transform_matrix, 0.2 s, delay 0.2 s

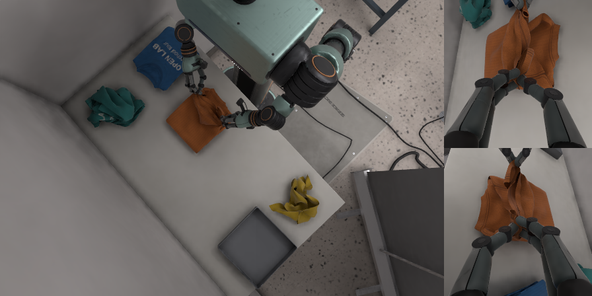R 180 -70 91, 41 63 -66, 87 -6 49, 0, tips 0 -8 146, 12 5 148, -12 7 148. L 192 91 92, 37 -58 -72, -87 6 -49, 0, tips 0 7 146, 12 -5 147, -12 -6 147. Base. Camera 383 246 1322, -8 -7 -99, -69 73 0
right matrix: -0.268 0.872 0.409 0.180 0.771 -0.060 0.634 -0.070 0.578 0.485 -0.656 0.091; gripper: 0.000; thumb: 0.000 -0.008 0.146; index: 0.012 0.005 0.148; middle: -0.012 0.007 0.148
left matrix: -0.329 -0.867 0.373 0.192 -0.811 0.057 -0.583 0.091 0.484 -0.494 -0.722 0.092; gripper: 0.000; thumb: 0.000 0.007 0.146; index: 0.012 -0.005 0.147; middle: -0.012 -0.006 0.147
base: 0.000 0.000 0.000

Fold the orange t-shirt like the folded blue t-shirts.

right matrix: -0.273 0.861 0.430 0.154 0.782 -0.062 0.621 -0.068 0.561 0.505 -0.656 0.046; thumb: 0.000 0.008 0.138; index: 0.012 -0.009 0.141; middle: -0.012 -0.006 0.142
left matrix: -0.329 -0.863 0.385 0.166 -0.826 0.065 -0.560 0.092 0.458 -0.502 -0.734 0.047; gripper: 0.001; thumb: 0.000 -0.009 0.139; index: 0.012 0.007 0.142; middle: -0.012 0.006 0.142
